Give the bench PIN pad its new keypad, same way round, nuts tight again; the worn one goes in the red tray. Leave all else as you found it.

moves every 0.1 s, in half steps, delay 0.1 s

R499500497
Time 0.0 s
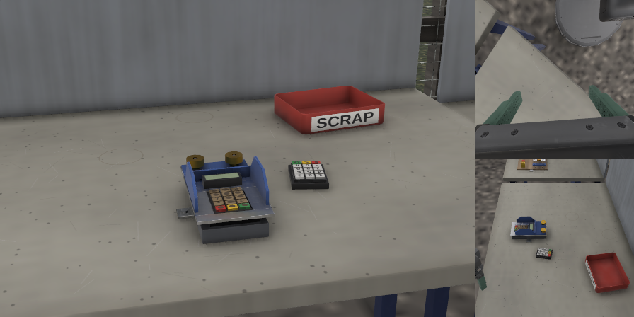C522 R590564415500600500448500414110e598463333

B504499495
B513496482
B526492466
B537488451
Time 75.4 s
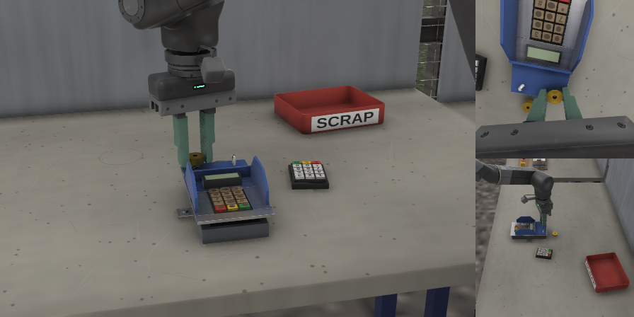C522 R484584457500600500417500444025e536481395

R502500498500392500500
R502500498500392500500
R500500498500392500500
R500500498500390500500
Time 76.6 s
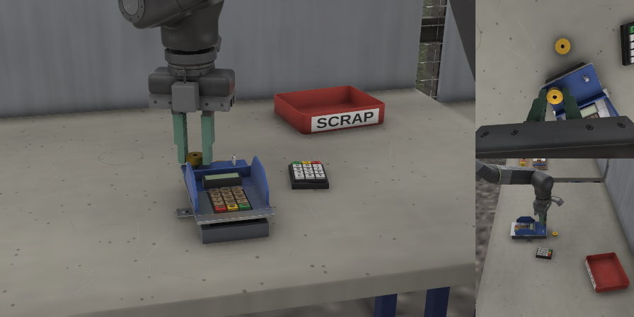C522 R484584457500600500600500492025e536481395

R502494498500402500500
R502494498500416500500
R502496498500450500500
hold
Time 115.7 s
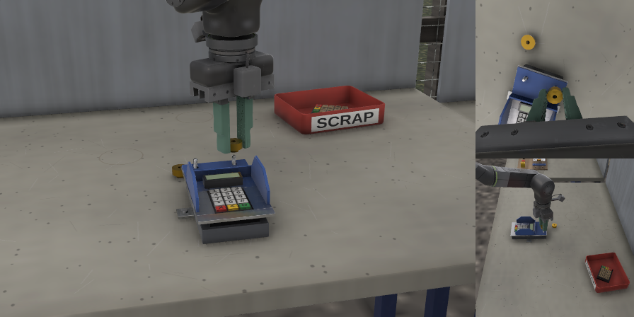C522 R498580460500600500580500560025e544477394

R502512498
R502510500
R500510500
R500510498
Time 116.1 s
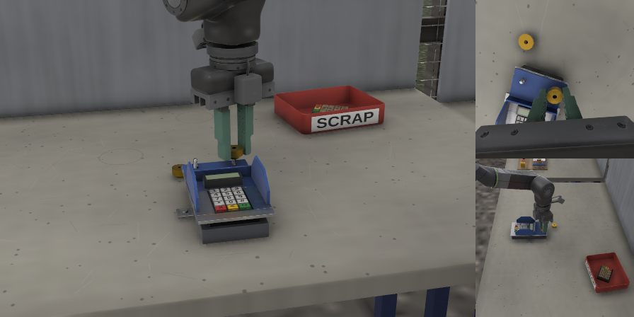C522 R498583460500600500580500559025e543477395

R502506498
R502502498
hold
hold
R502500498500524500500
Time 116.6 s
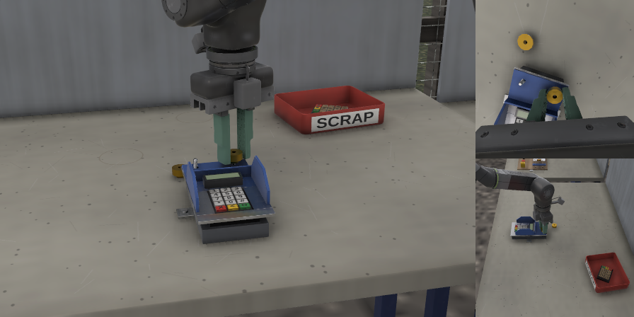C522 R498584460500600500580500559025e543478395

R502500498500554500500
R502500498500580500500
R502500498500598500500
R502500498500608500500
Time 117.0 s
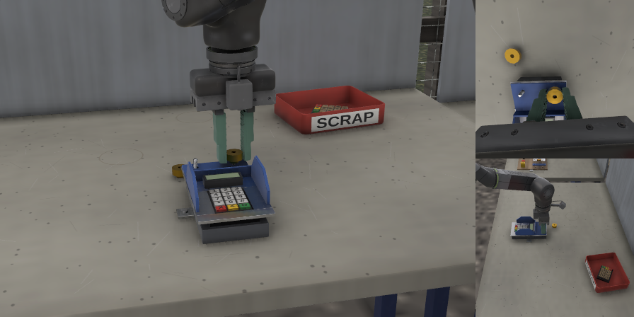C522 R498584460500600500598500517025e543478395

R502500498500612500500
R502500498500612500500
R502500498500612500500
R504500499500612500500
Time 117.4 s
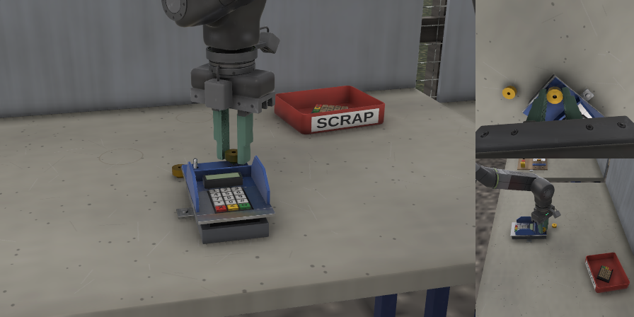C522 R498584460500600500579500438025e543478395

R504500499500612500500
R504500499500612500500
R504500499500610500500
R504500499500610500500
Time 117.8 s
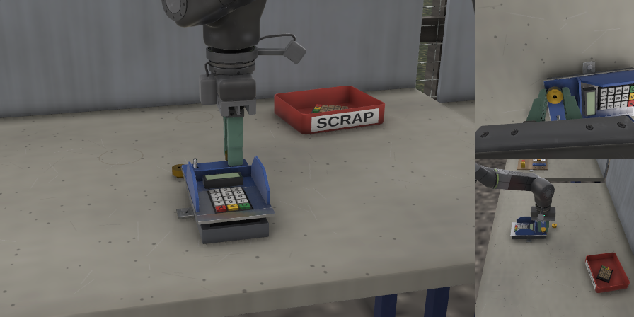C522 R498584460500600500506500400025e543478395

R504500499500612500500
R504500499500612500500
R504500499500612500500
R505500497500612500500
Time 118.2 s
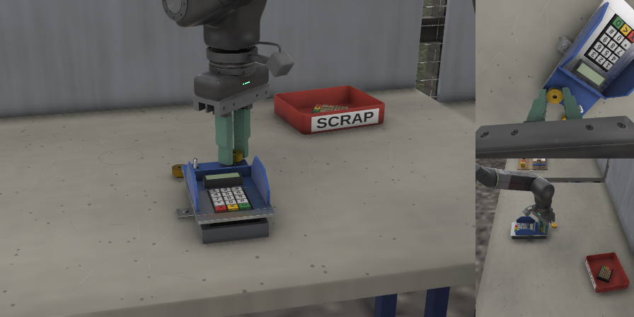C522 R498585460500600500430500429025e543478395

R505500497500612500500
R503500496500612500500
R503500496498612500500
R503500496498612500500
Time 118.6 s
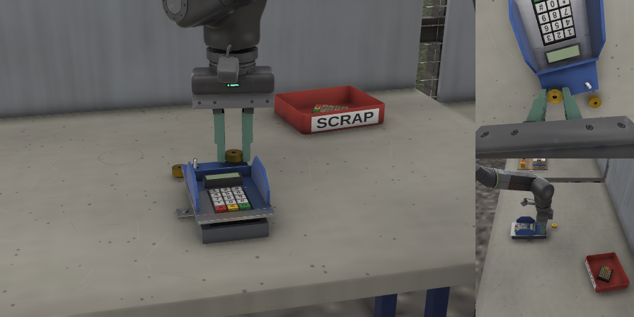C522 R498585460500600501400500506025e543478395

R503500496500612500500
R503500496500612500500
R503500496500610500500
R502500498500610500500
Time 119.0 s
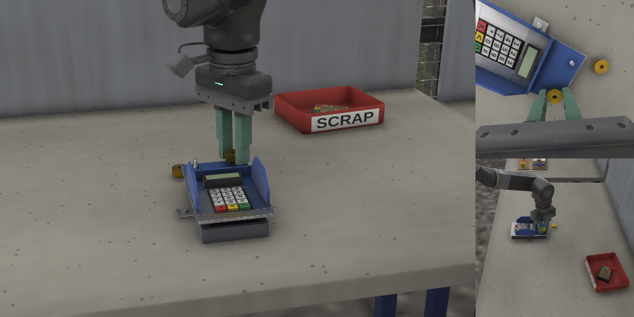C522 R498585460500600500438500579025e543478395

R502500498500612500500
R502500498500612502500
R502500498500606502500
R502500498500588500500
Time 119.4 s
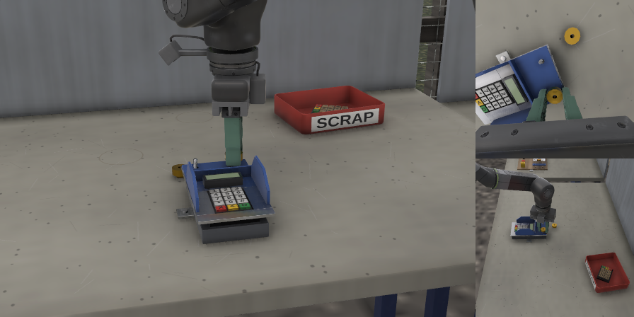C522 R498585460500600500517500599025e543478395

R502500498500566500500
R502500498500538500500
hold
hold
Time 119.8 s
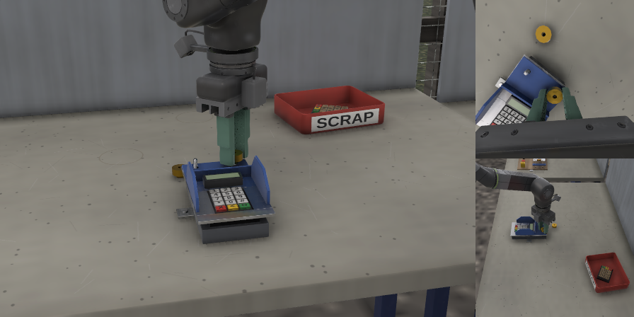C522 R498585460500600500555500583025e543478395

hold
R502500498500500500510
hold
hold
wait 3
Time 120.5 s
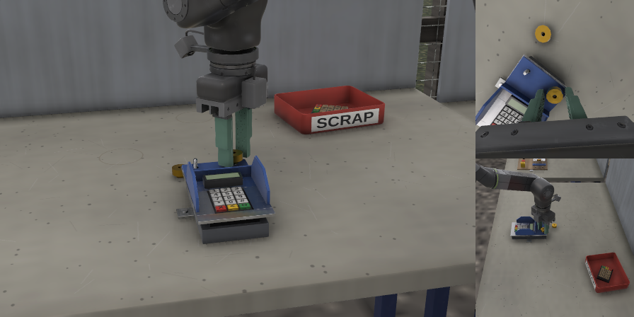C522 R498585460500600500555500583034e543478395

R500498500500486500500
R500498500500460500500
R500500498500434500500
R502500498500408500500
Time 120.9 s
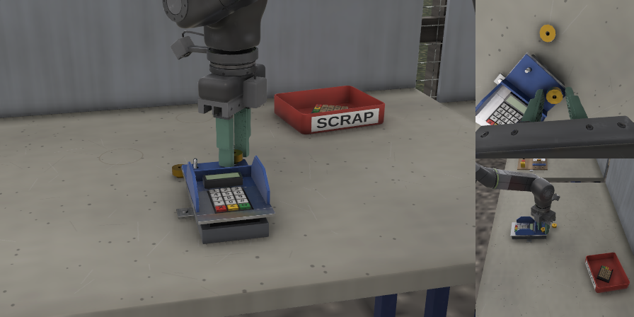C522 R498585460500600500543500590035e543478395

R502498498500394500500
R502498498500390500500
R500498498500390500500
R500498500500390500500
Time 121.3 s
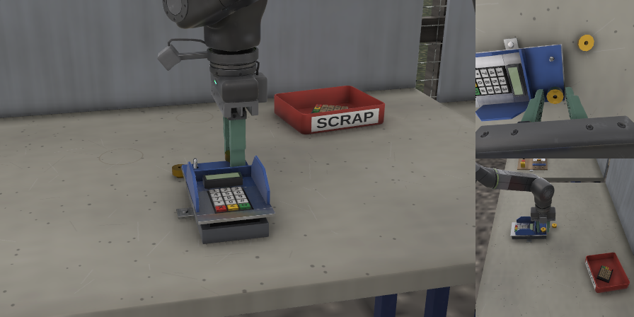C522 R498585460500600500470500595035e543478395

R502498500500390500500
R502498498500388500500
R502498498500388500500
R500498498500390500500
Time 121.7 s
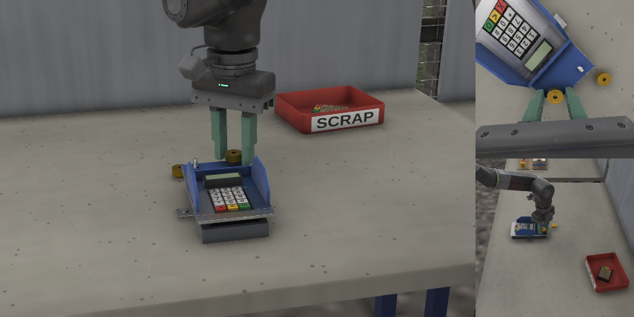C522 R498585460500600500409500541035e543478395

R500500498500390500500
R502500498500390500500
R502498500500390500500
R502498500500388500500
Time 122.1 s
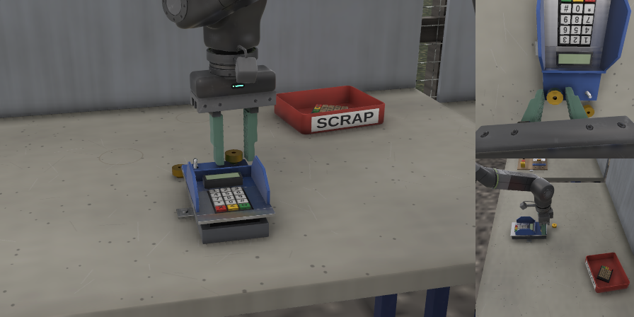C522 R498585460500600500408500460035e543478395

R500498498500388500500
R500498498500390500500
R502498498500390500500
R502498498500390500500
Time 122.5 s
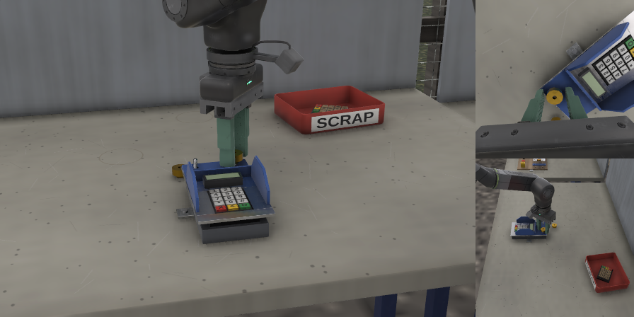C522 R498585460500600500469500405035e543478395

R502498498500390500500
R500498500500388500500
R500498500500388500500
R502500498500390500500
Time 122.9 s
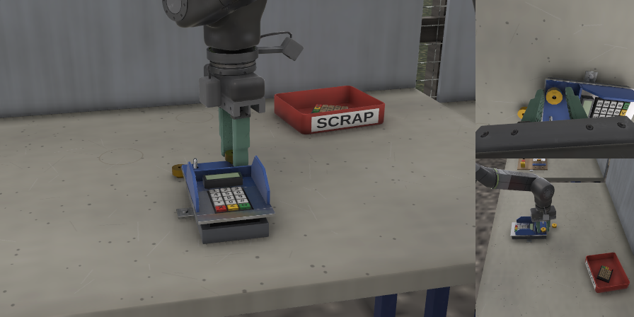C522 R498585460500600500550500413035e543478395

R502500498502390500500
R502498498502390500500
R500498498500400500500
R500498498500420500500
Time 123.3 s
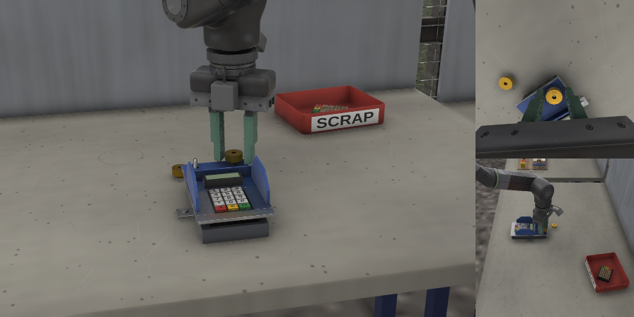C522 R498585460500600501598500479035e543478395

R502498500500448500500
R502498500500478500500
hold
hold
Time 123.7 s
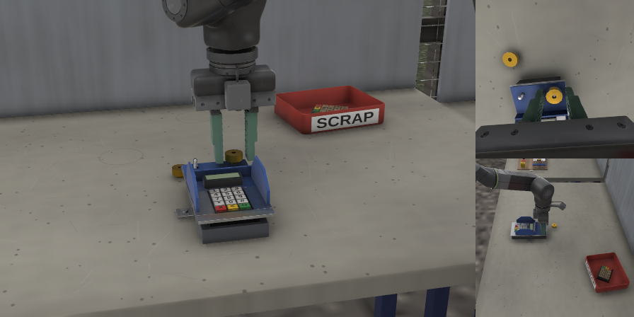C522 R498585460500600500598500520035e543478395

R502498498500500500466
hold
hold
hold
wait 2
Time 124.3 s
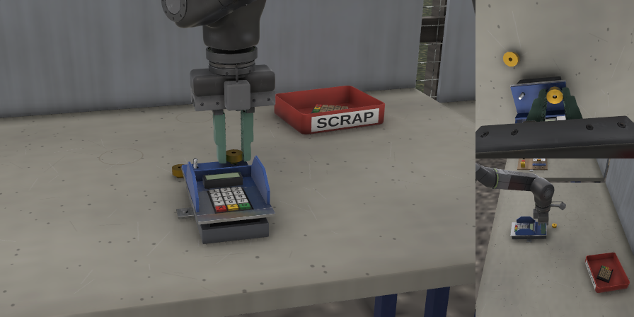C522 R498585460500600500598500520025e543478395

R502500498500504500500
R502500498500526500500
R502500498500552500500
R502500498500580500500
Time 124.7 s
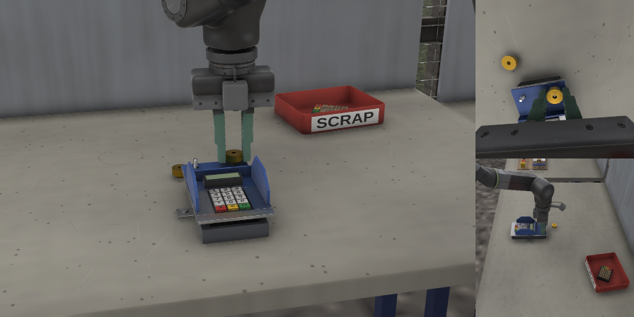C522 R498585460500600500600500507025e543478395

R502500498500600500500
R502500498500608500500
R502500498500610500500
R502500498500612500500
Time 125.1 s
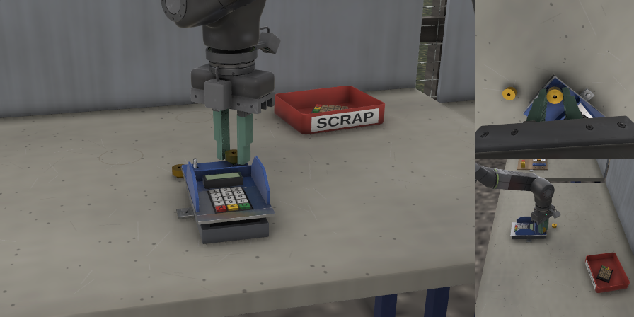C522 R498585460500600500578500437025e543478395

R502500498500612500500
R502500498500610500500
R504500499500610500500
R504500499500612500500
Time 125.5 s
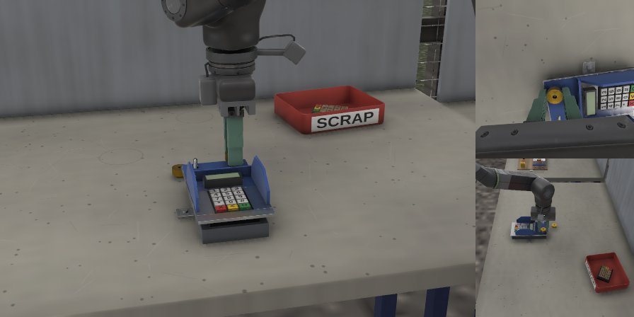C522 R498585460500600500505500400025e543478395

R504500499500612500500
R502500498500610500500
R502500498500610500500
R502500498500612500500
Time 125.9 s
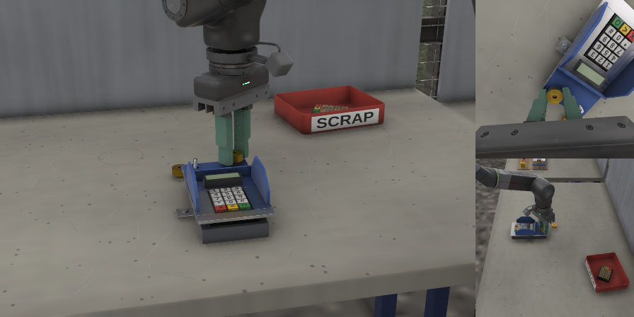C522 R498585460500600500429500430025e543478395

R502500498500612500500
R502500498500610500500
R502500498500610500500
R502500498500610500500
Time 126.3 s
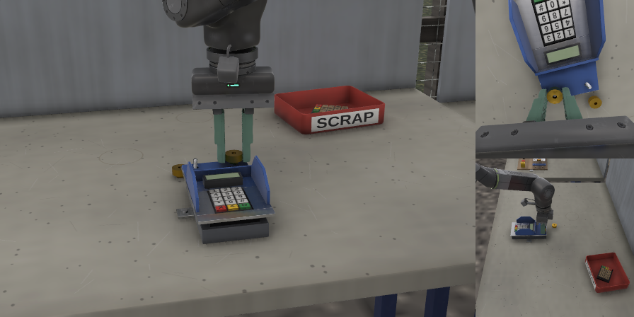C522 R498585460500600500400500506025e543478395

R502500498500612500500
R502500498500612500500
R502500498500610500500
R502500498500610500500
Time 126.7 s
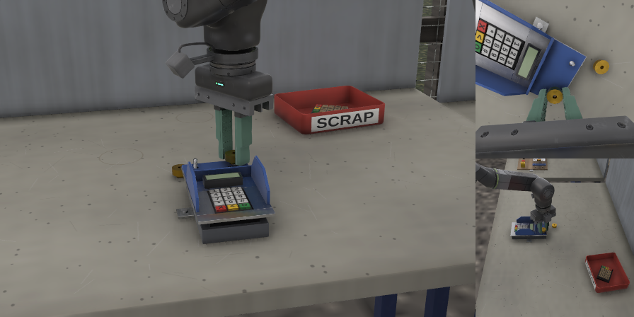C522 R498585460500600500438500578025e543478395

R502500498500612500500
R502500498500612500500
R502500498500606500500
R502500498500590500500
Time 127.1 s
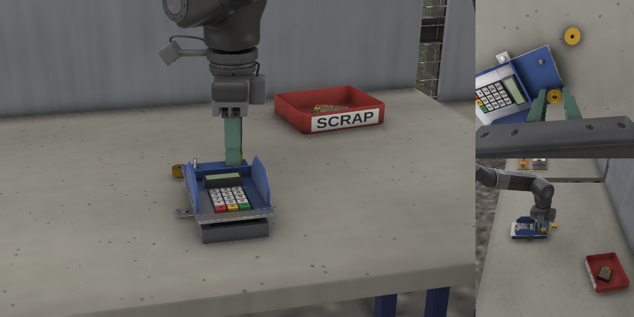C522 R498585460500600500516500599025e543478395

R502500498500568500500
R502500498500536500500
R502500498500512500500
hold
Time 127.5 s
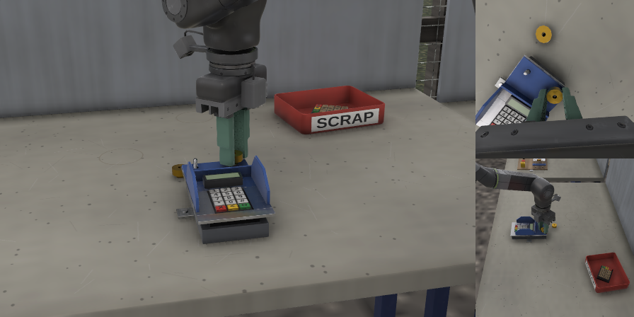C522 R498585460500600500555500584025e543478395

hold
R502500498500500500510
hold
hold
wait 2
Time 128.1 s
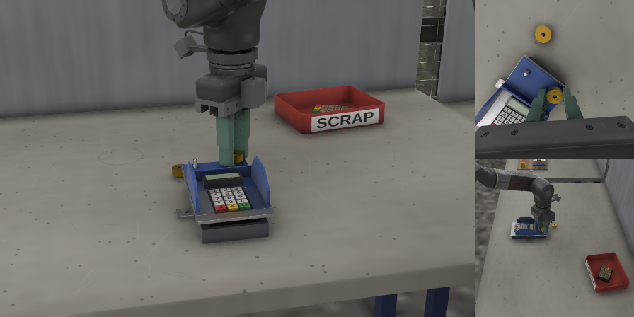C522 R498585460500600500555500583035e543478395

hold
R500498500500496500500
R500498498500474500500
R502498498500448500500
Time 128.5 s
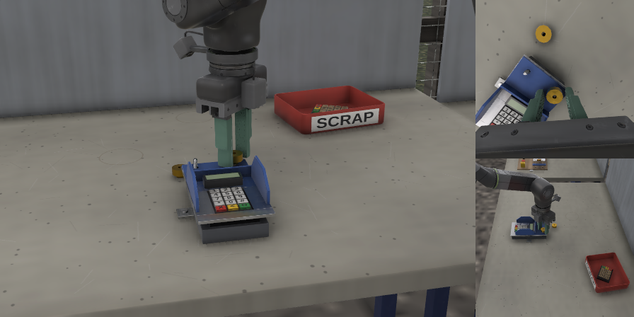C522 R498585460500600500554500584035e543478395

R502498498500420500500
R502498500500400500500
R500498500500390500500
R500500498500388500500
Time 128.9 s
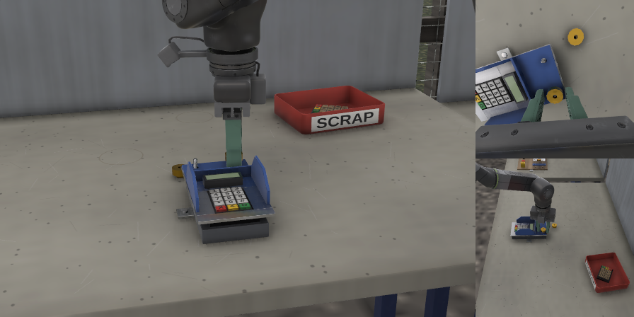C522 R498585460500600500490500600035e543478395

R502500498500390500500
R502498498500390500500
R502498498500390500500
R500498498500390500500
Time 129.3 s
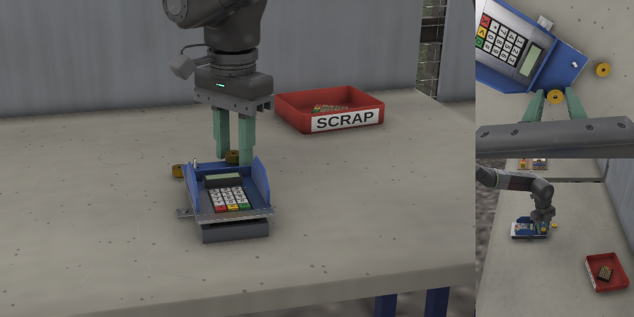C522 R498585460500600500419500559035e543478395

R500498500500388500500
R502498500500388500500
R502500498500390500500
R502500498500390500500
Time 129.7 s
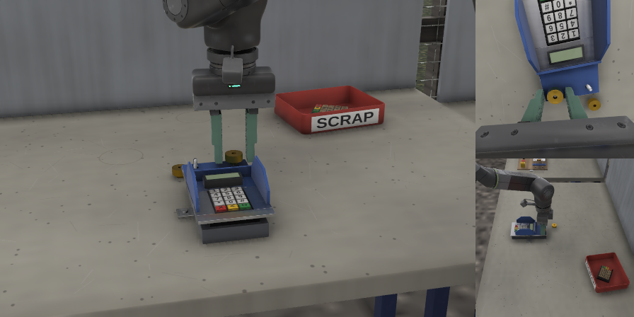C522 R498585460500600500402500480035e543478395

R500498498500390500500
R500498498500390500500
R502498498500388500500
R502498500500388500500
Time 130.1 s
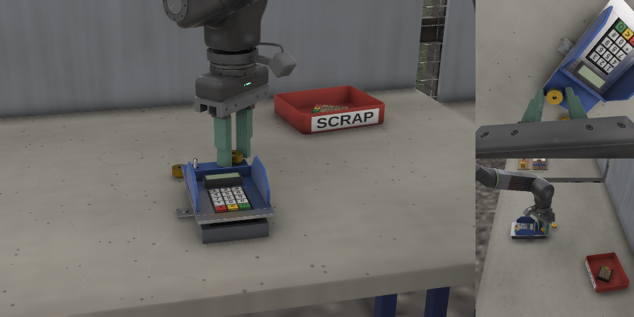C522 R498585460500600500450500414035e543478395

R502498500500390500500
R500500498502390500500
R500500498502390500500
R502498498500390500500
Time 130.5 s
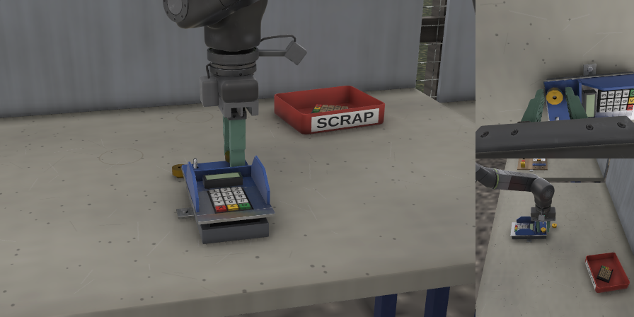C522 R498585460500600500531500405035e543478395

R502498498500388500500
R502498498500388500500
R500498498502390500500
R500500500502394500500
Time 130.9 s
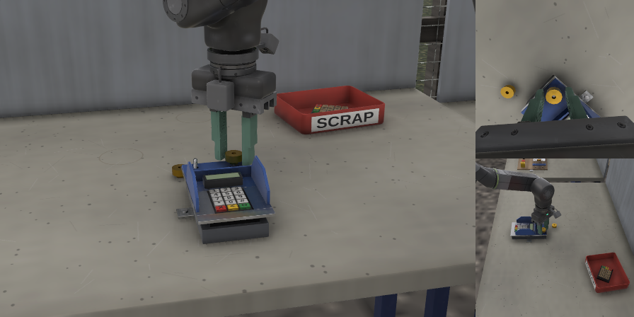C522 R498585460500600500591500459035e543478395

R502500500500410500500
R502498498500432500500
R502498498500464500500
R500498498500488500500
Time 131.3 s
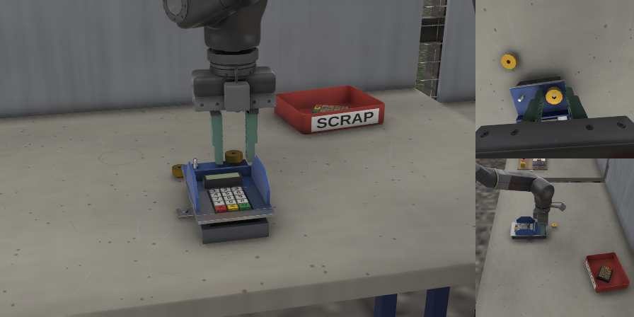C522 R498585460500600500598500518035e543478395

hold
hold
R502498498500502500466
hold
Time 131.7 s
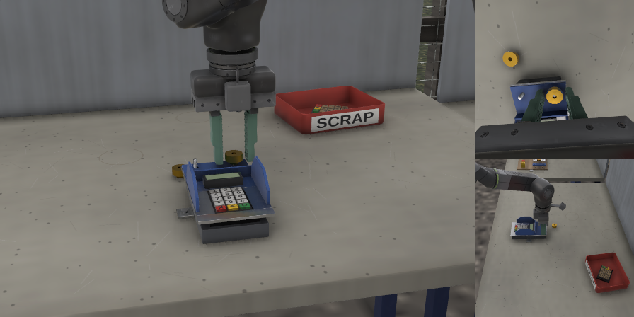C522 R498585460500600500598500520035e543478395

hold
hold
hold
hold
R502500500500504500500
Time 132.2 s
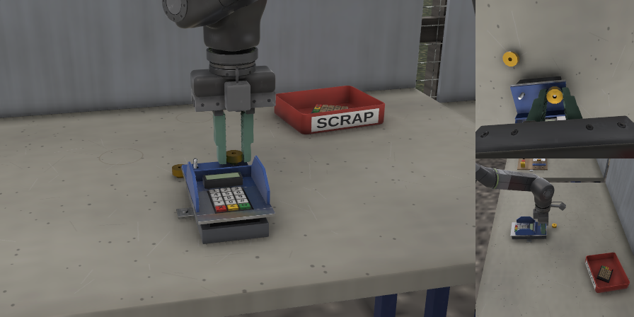C522 R498585460500600500598500520025e543478395

R502500500500524500500
R502500500500552500500
R502500500500580500500
R502500500500600500500
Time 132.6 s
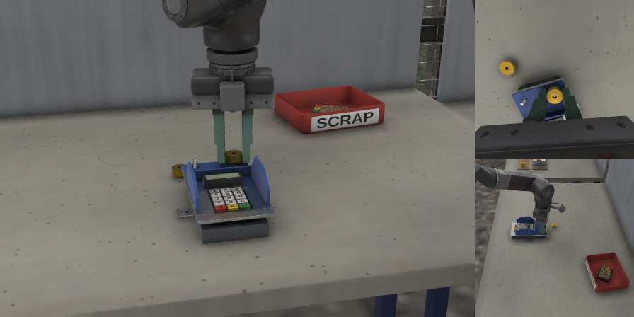C522 R498585460500600500600500493025e543478395

R502500498500610500500
R504500499500612500500
R504500499500612500500
R504500499500612500500
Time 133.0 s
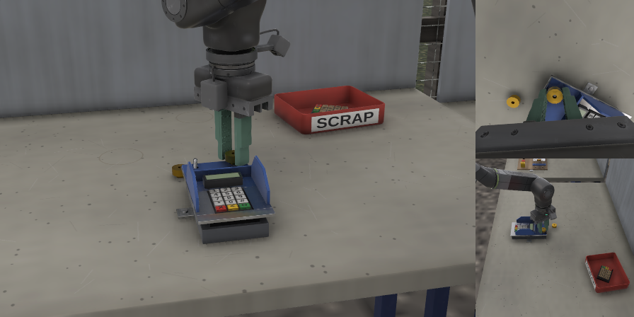C522 R498585460500600500563500422025e543478395

R504500499500612500500
R504500499500612500500
R504500499500610500500
R504500499500610500500
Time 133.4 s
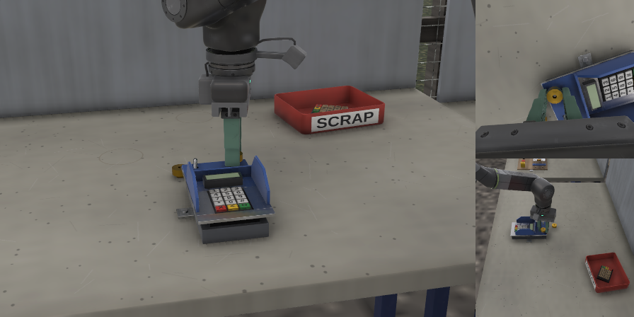C522 R497585460500600500484500401025e543478395

R504500499500612500500
R505500497500612500500
R505500497500612500500
R505500497500612500500
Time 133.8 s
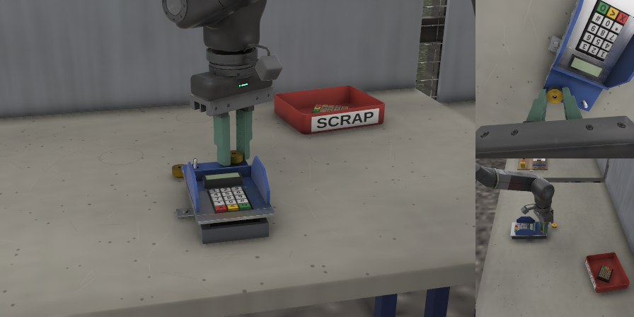C522 R498585460500600500416500446025e543478395

R505500497500610500500
R503500496498610500500
R503500496498612500500
R503500496500612500500
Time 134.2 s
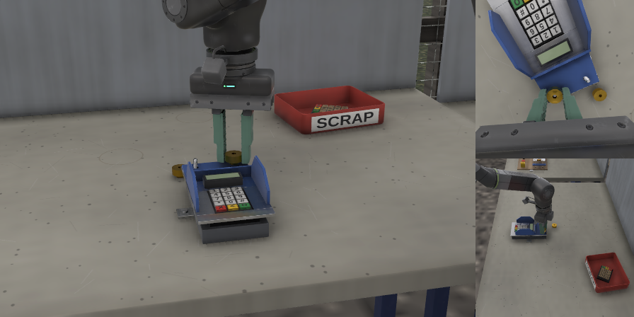C522 R498585461500600500401500516025e543478395

R503500496500612500500
R503500496500612500500
R503500496500610502500
R502500498500610502500
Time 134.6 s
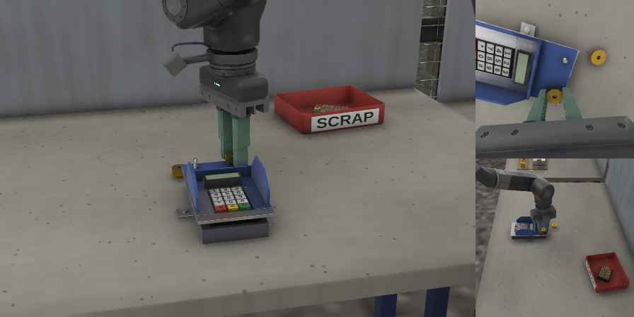C522 R498585460500600500455500589025e543478395

R502500498500612500500
R502500498500608500500
R500500498500590500500
R500500498500568500500
